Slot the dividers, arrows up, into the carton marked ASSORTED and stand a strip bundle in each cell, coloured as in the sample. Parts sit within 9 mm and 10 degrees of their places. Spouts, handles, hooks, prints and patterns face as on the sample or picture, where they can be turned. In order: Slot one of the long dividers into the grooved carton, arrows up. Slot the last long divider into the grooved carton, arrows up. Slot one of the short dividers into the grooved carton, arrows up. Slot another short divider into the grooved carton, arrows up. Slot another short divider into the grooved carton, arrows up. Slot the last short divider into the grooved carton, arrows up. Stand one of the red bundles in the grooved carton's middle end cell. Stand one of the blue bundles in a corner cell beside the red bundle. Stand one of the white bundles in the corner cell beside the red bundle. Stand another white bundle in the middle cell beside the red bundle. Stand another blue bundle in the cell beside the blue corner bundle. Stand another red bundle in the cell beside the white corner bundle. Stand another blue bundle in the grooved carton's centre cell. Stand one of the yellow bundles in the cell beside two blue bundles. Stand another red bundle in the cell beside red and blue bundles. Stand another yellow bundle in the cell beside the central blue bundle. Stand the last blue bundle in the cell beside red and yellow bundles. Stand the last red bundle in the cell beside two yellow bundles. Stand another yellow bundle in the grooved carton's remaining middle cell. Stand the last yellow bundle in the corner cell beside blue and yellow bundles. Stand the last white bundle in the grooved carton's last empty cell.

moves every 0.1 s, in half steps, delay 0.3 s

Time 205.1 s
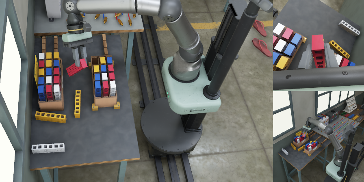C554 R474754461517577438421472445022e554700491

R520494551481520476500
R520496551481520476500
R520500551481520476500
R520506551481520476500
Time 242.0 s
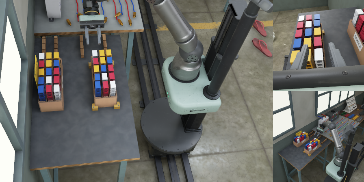C554 R482767507512542410401502487066e545702519

hold
hold
hold
hold
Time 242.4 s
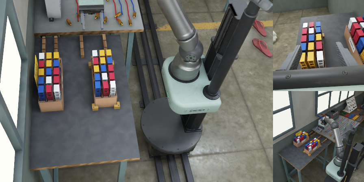C554 R481756513512542410401502487070e548701524

hold
hold
hold
hold
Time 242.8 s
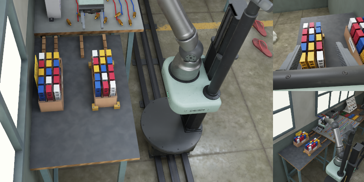C554 R481757513512542410401502487070e548701523

hold
hold
hold
hold
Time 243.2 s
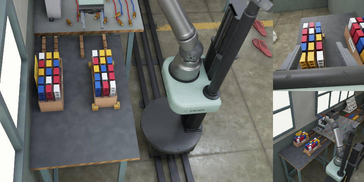C554 R481757513512542410401502487070e548701523

hold
hold
hold
hold
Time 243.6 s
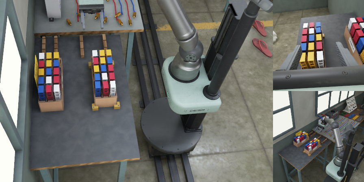C554 R481757513512542410401502487070e548701523

done
